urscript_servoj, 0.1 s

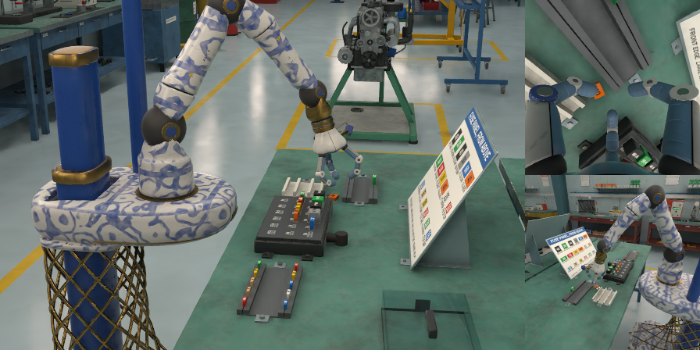R joints -38 25 -10 118 -15 23 108, 489 189 53, 32 -2 -95, 39 -91 15, 47, tips 0 -32 132, 27 16 132, -27 15 133. Torso joints 526. Base. Camera 630 -1707 705, -18 93 -32, 98 18 -1
servoj([-0.6572, 0.4390, -0.1762, 2.0542, -0.2612, 0.3933, 1.8795])
rq_move(171)
set_thumb([0.000, -0.032, 0.132])
set_index([0.027, 0.016, 0.132])
set_middle([-0.027, 0.015, 0.133])
set_torso([0.526])
set_base([0.000, 0.000, 0.0000])

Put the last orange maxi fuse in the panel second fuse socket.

servoj([-0.7691, 0.4591, -0.2676, 2.0720, -0.3415, 0.3638, 2.0781])
set_thumb([0.000, -0.031, 0.132])
set_index([0.028, 0.016, 0.132])
set_torso([0.525])
